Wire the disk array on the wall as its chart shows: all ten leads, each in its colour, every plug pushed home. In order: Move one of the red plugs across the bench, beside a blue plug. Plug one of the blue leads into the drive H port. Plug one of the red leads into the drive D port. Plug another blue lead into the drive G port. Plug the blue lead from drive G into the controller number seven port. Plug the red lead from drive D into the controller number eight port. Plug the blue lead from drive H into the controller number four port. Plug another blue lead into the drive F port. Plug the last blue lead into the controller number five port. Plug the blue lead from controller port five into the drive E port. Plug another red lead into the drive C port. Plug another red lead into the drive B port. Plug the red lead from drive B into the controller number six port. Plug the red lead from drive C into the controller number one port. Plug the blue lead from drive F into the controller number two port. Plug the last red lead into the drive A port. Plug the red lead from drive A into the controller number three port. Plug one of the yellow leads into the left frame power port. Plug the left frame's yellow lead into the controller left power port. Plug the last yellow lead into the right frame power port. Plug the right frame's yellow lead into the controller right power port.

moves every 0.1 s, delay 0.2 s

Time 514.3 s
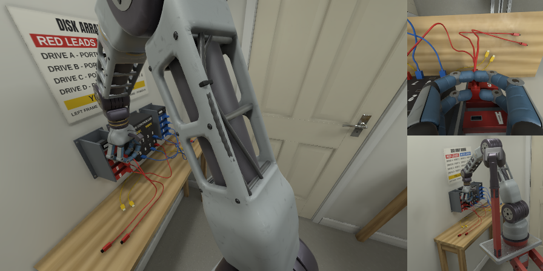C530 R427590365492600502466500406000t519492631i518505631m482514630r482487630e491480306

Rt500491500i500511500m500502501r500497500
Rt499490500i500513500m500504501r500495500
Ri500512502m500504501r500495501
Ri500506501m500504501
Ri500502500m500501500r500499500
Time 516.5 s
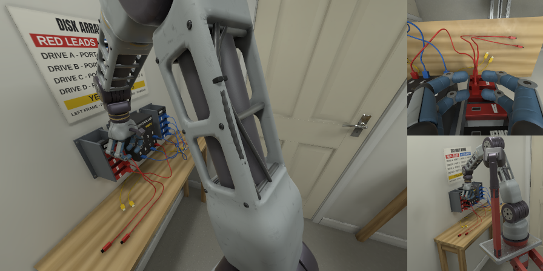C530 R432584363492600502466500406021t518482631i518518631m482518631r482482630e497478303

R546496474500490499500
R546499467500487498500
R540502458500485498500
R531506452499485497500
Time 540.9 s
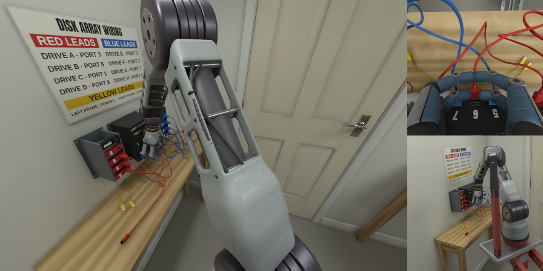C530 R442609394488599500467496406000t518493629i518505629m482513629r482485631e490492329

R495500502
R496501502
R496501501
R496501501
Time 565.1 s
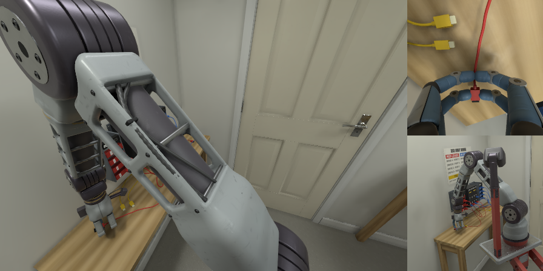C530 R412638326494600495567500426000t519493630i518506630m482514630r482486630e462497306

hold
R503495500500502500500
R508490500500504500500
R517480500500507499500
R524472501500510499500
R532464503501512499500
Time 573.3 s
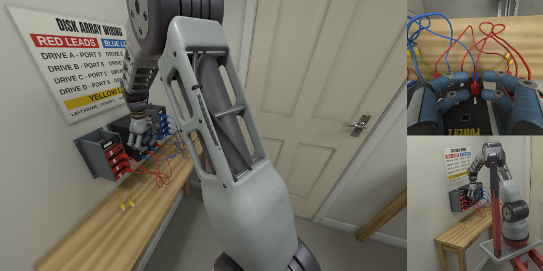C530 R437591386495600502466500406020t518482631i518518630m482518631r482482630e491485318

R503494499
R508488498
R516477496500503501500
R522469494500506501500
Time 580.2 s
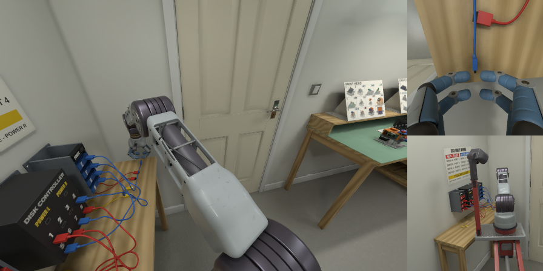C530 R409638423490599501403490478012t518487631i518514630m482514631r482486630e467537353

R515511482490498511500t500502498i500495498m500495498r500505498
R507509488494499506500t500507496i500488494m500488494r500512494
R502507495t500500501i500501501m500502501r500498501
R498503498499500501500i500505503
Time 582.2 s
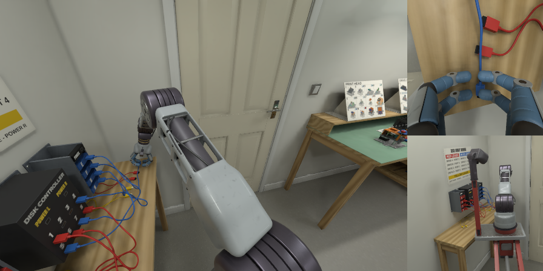C530 R410643414474596486408471474010t518487631i518512630m482513631r482487630e471534355

R496502499502497495500
R496503499502497494500
R497503499502498493500
R498502499502498494500
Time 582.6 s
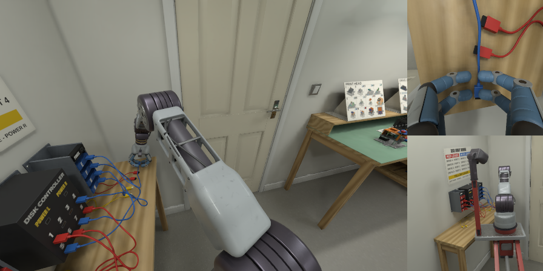C530 R408644413480597487408477470010t518487631i518513630m482513631r482487630e468537354

R498503499502499495500
hold
hold
hold
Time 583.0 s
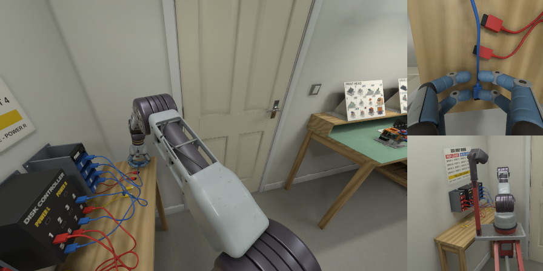C530 R408644413487599489407484468010t518487631i518513630m482512629r482487630e466538353

Rm500502502
Rm500502503
hold
Rm500503503
Rm500503503
hold
R500503500m500504504
hold
R498503499
R497503498
R496504498m500505504
R496503498
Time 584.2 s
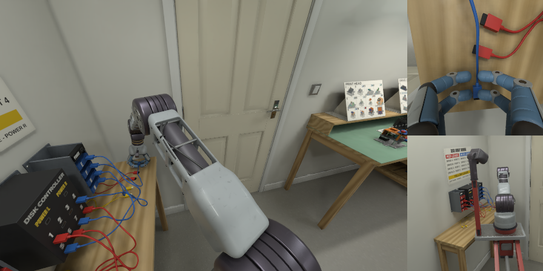C530 R407644413487599489407484468010t518487631i518513630m482511630r482487630e466538353

R496503498499501499500m500506505
R496503498r500501500
R495503498m500506504
R495504498m500506504r500502500
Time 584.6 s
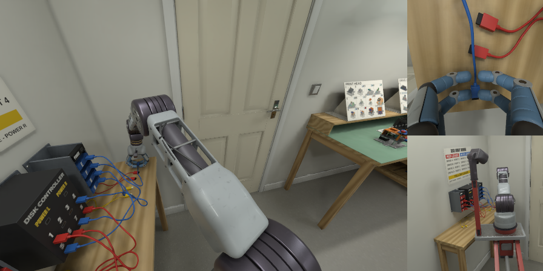C530 R406644413488599489406485469010t518487631i518513630m482512630r482486630e465539353

R495504498
R495503498499501500500m500506505r500503500
R495503497
hold
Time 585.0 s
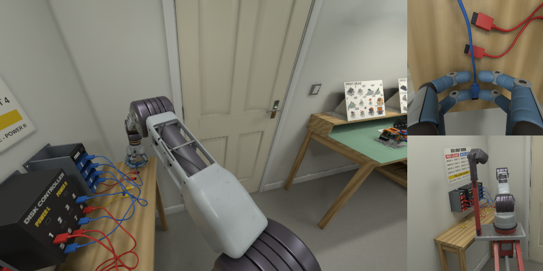C530 R404644413488599489406485469010t518487631i518513630m482513630r482486631e464540352

R498504498
hold
hold
Rm500502502r500503499
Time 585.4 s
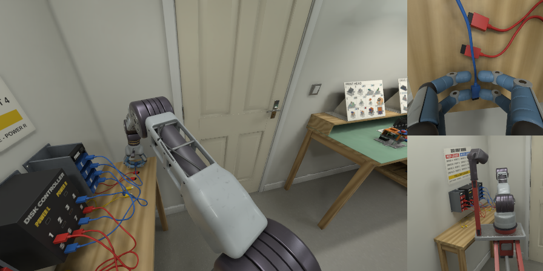C530 R403644412487599489406484470010t518487631i518513630m482515632r482486631e464540352

R500501500500500500500m500498499r500501500
Rm500496498
Rm500495497r500500499
hold
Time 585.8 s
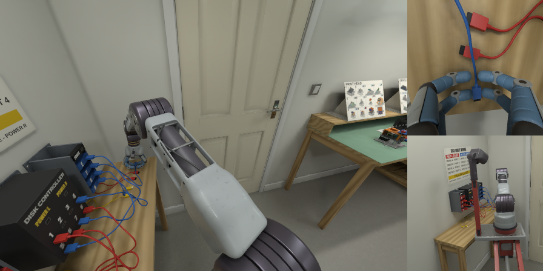C530 R403645412487599489406485470010t518487631i518513630m482518634r482488631e463541352

R500501500502500499500t500498499i500502500m500496496r500498499
R500502500506500496500
R499502499509500495500t500499500m500497497
R499502499511501494500
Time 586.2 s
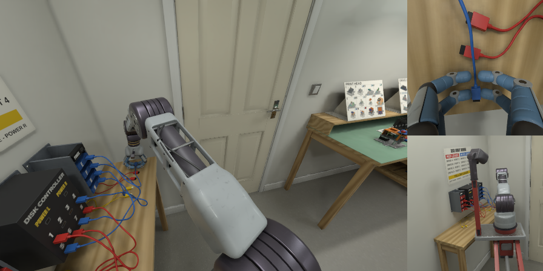C530 R403645412488599491406486469011t518486630i518513630m482516632r482485630e463540351

R500502499510501495500
R500503499508500496500m500498499
R500502500506500498500
Rr500502500
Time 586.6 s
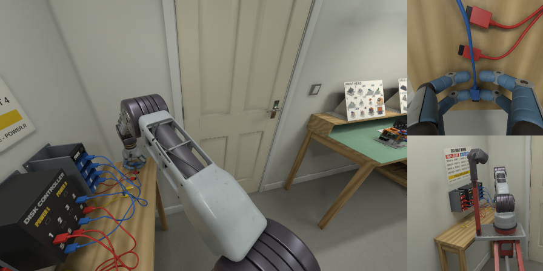C530 R403646412496600505405498469012t518486630i518514630m482515630r482484630e460536347

R500502500
Ri500501501
Rt501499502r500503500
Ri500501502m500498500
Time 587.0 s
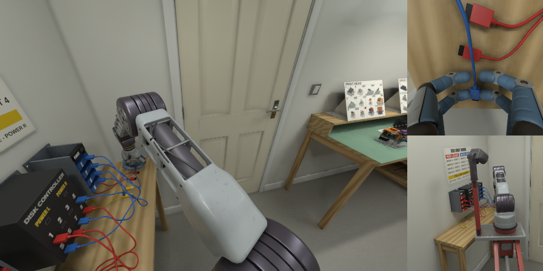C530 R403646412497600509405500469012t518486630i518514630m482515630r482484631e460535346

Rt500498502
Rr500503499
hold
Rr500503498
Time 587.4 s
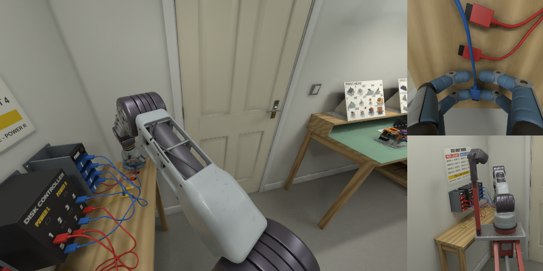C530 R403646412497600509405500469012t519486630i518514630m482515631r482485631e460535346

Ri500502501
hold
R500502500501500500500
Rt500498502i500502502m500497499
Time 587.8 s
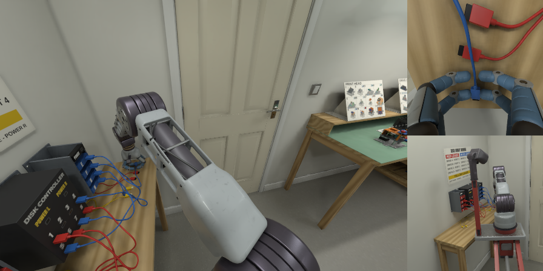C530 R403646412497600509405500469012t518486630i518514630m482515631r482485631e460535346

Ri500503502
Rt500498502
hold
hold
Rt500499501i500501501m500498499
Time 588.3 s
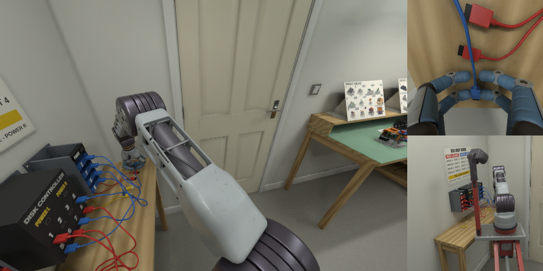C530 R403645412497600510405500469013t518486631i518514631m482515631r482485631e459535346

Rt500504500i500496500m500499499r500501499
Ri500495500r500501500
Rt500504500m500499500
Rt500503500i500496500
Rt500503500i500496500r500501499
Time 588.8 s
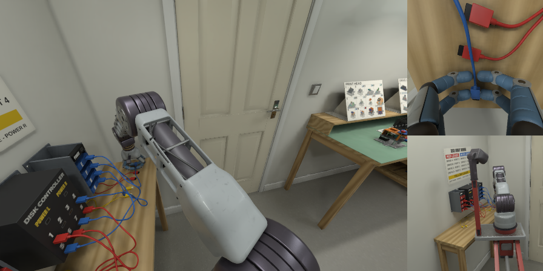C530 R403646412497600510405500469004t518490630i518510630m482515631r482485631e459535346

Rt500503501i500496501
R501502500i500495500m500499499
Rt500503500i500495500
Rt500504500i500497500
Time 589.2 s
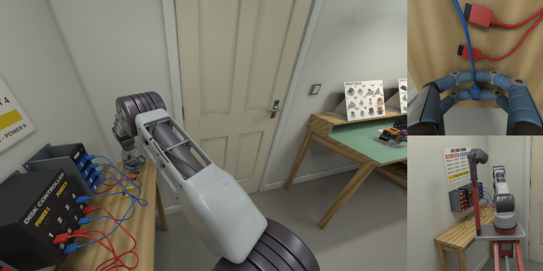C530 R403645412497599510405500469000t518492631i518508631m482515631r482485631e460535346

Rt500504497i500491495m500491496r500509496
Rt500511491i500481487m500481489r500519489
Rt500513490i500479484m500479487r500521487
Rt500511492i500482487m500480488r500518490
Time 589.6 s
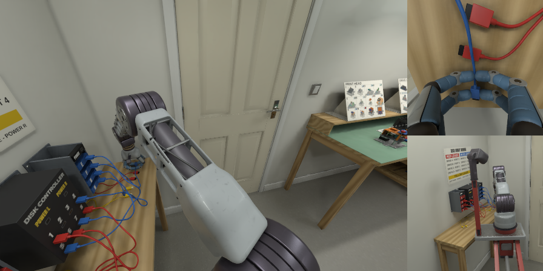C530 R403645412497599510405500469000t518493630i518506630m482515630r482487629e460535346

Rr500518490
R500499500t500511492i500482487m500479487r500519489
R500495500m500478486r500520489
R500488500t500512491i500481486m500477485r500521488
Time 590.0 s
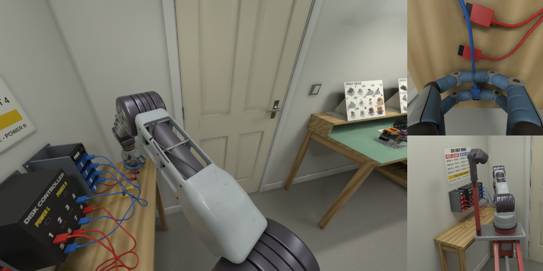C530 R403645412497599510405500469000t518494630i518505629m482515631r482487629e460535346

R501483500t500513491i500480486r500521487
R500484500i500479485m500476484r500522486
R500488500t500514490i500479484m500475483r500523485
R500493500t500514489i500478483m500474482
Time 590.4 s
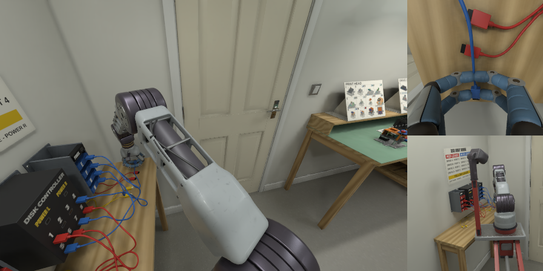C530 R403639412497599510405500469000t518494630i518505629m482515631r482487629e461531345

Rt500515489i500477482m500474481r500524484
Rm500473480r500525483
Rt500516488i500476481
Ri500476480m500472479r500526482
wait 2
R502496499500499500500
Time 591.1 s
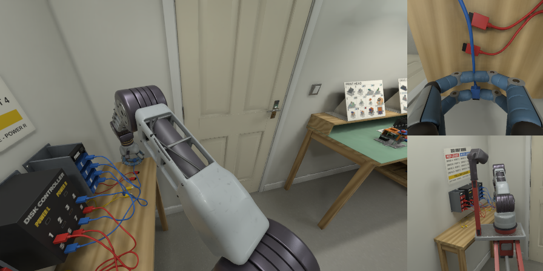C530 R403638412497600509405500469000t518494630i518505629m482515631r482487629e461530344

R505491498500497500500
R511480496499494500500
R516470493499491500500
R523461489499488500500
R528458485500486500500
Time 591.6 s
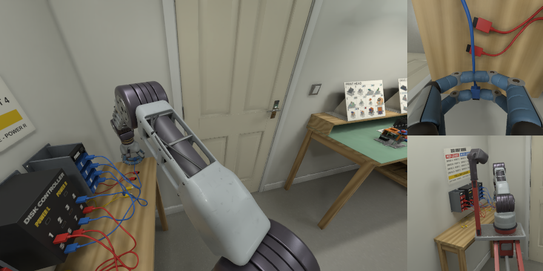C530 R407632411497600509407500463000t518495629i518505629m482515631r482487629e465523342

R532458481500485500500
R533459478499484500500
R534462478499484499500
R534462477500484499500
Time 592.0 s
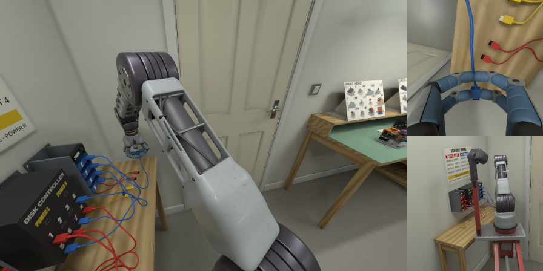C530 R418615404494600508416500445000t518495629i518505629m482515631r482487629e476504334

R533462476500485499500
R532463474499484499500
R529467470499483499500
R526469465500483500500
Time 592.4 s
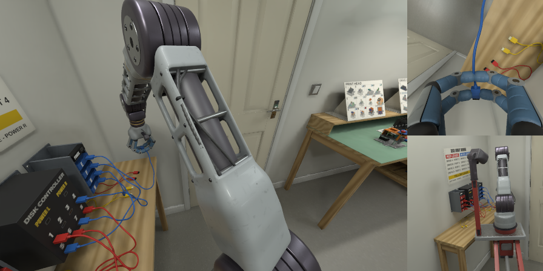C530 R433598393493600506433500426000t518495629i518505629m482515631r482487629e488489323

R523472461500482500500
R521474458499481499500
R518476456499481499500
R517477455499481499500
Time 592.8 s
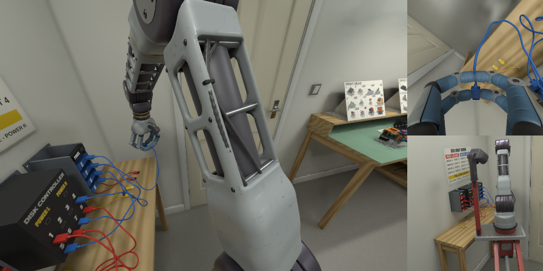C530 R442587379492600505451500413000t518495629i518505629m482515631r482487629e499478308

R513482454499482500500
R508488453499483500500
R502495450500483500500
R498499449500484499500
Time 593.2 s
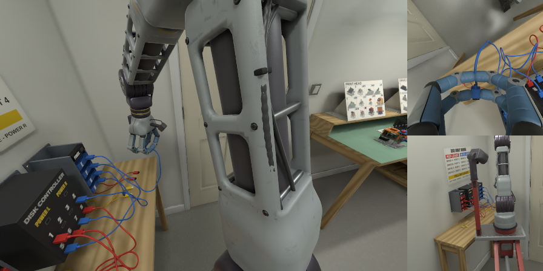C530 R448578358491600502479500402000t518495629i518505629m482515631r482487629e509472293

R495503448499485499500
R493505449499485500500
R490508451500486501500
R486510455500487501500
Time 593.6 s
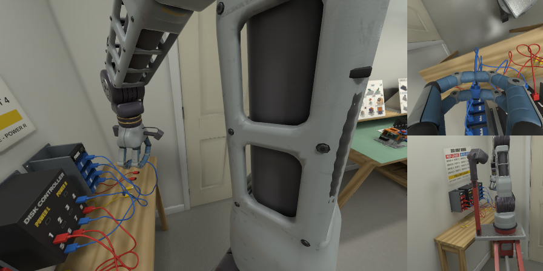C530 R447579339492600501498500400000t518495629i518505629m482515631r482487629e515470283

R481515461501489501500
R478518465501491502500
R476520469501493502500
R475520473501494502500
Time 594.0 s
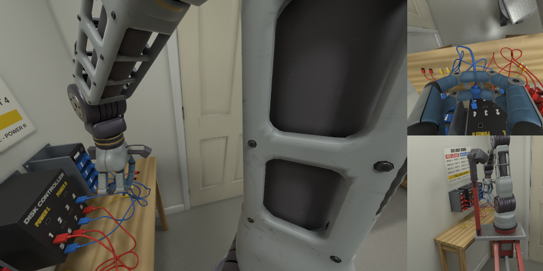C530 R441584321490600501516503401000t518495629i518505629m482515631r482487629e514470280

R475519479501496501500
R477516483500497501500
R479513488
R483511492
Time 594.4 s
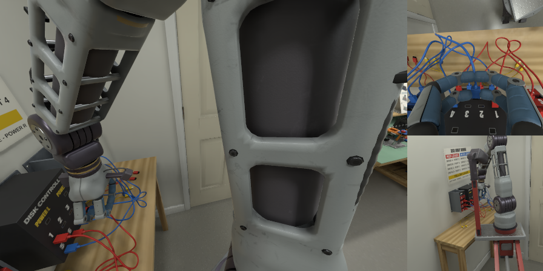C530 R430592311489599502523505403000t518495629i518505629m482515631r482487629e505471282

R487507496500500501500
R492505497
hold
R499501500
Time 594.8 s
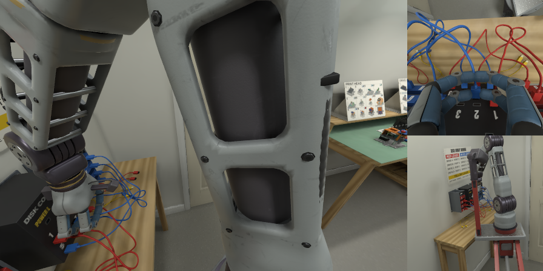C530 R424596308488599502524505403000t518495629i518505629m482515631r482487629e500473283

hold
hold
R500500500
hold
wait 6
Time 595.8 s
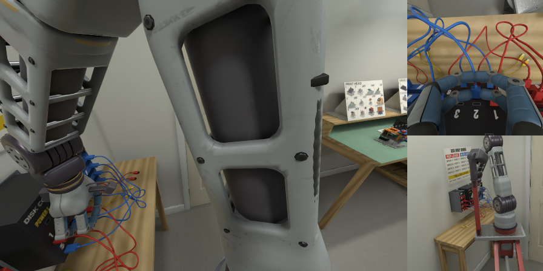C530 R423596308488599502524505403000t518495629i518505629m482515631r482487629e499473283

hold
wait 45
R497500499
R495500498
R494499498
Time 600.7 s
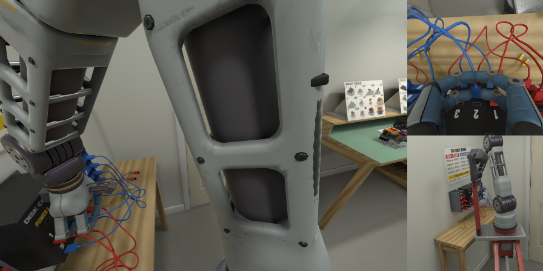C530 R423596307488599502524505403000t518495629i518505629m482515631r482487629e499473283

R495499498
R495500498
R495500499
R496500499
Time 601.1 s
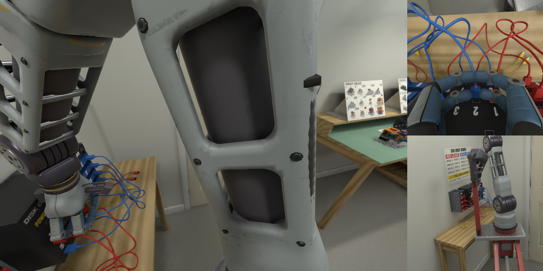C530 R421596307488599501524504403000t518495629i518505629m482515631r482487629e498473283

R496501499
R496501498
R495501499
R494501499
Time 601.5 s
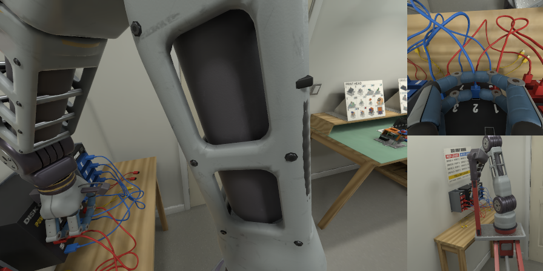C530 R419596306488599501524504403000t518495629i518505629m482514631r482487630e497474283

R493501498
R493501498
R492501498
hold
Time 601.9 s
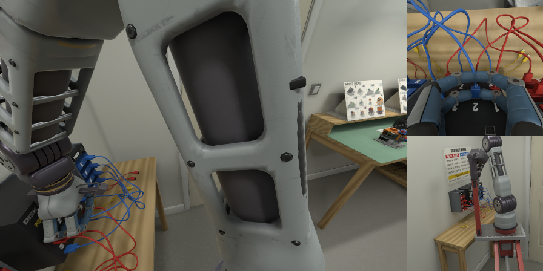C530 R418596306488599501524504403000t518495629i518505629m482514631r482486630e496474283

hold
R498501500
R499501500
hold
hold
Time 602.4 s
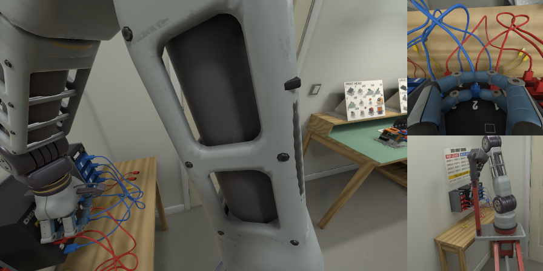C530 R418596306487599501524504403000t518495629i518504629m482514631r482486630e496474283

R500500500500500500500i500476481
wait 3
Rt500514489i500477482m500474481r500525483
Rt500506494i500488490m500482488r500517490
Rt500495500i500503499m500495497r500504498
Rt500490501i500512501m500502499r500497500
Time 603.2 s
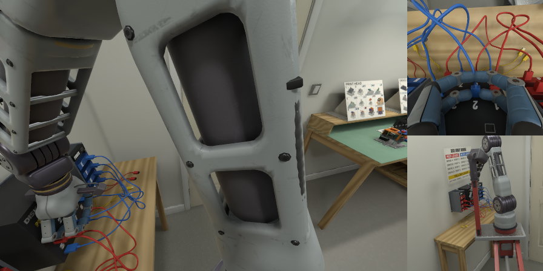C530 R418596306487599501524504403000t519494629i518504629m482514631r482487630e496474283

Rt500489502i500514502m500503499r500497500
Ri500513502r500496501
Rt500498500i500505501r500498501
Ri500500501
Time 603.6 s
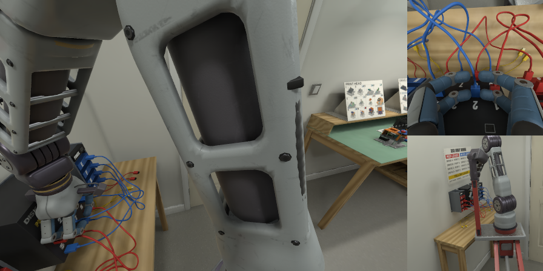C530 R418596306487599501524504403018t519483630i518517630m482516630r482484630e496474283

Rt500501500i500498500m500500501
R501500500
R502498500
R502495501
R502492501501500500500
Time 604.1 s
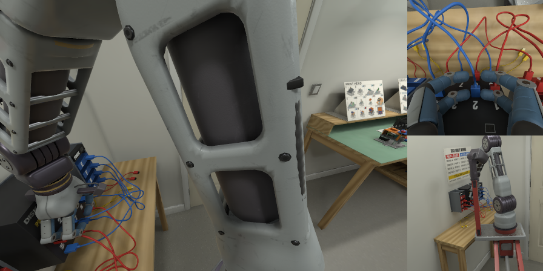C530 R418595306487599501524504403018t519484630i518517631m482517631r482483631e496474283

R503490501
R504489500
R504491501
R503495501
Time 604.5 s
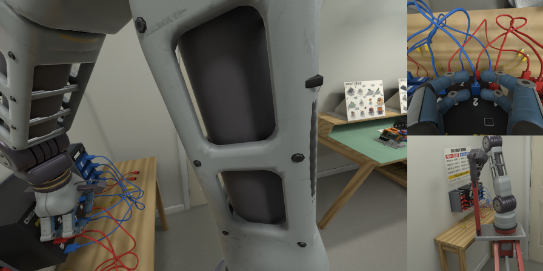C530 R419592306487599502524505403017t519484630i518517631m482517631r482483631e500473282

hold
hold
hold
R502494501499501500500t500499500i500501500m500501500r500499500
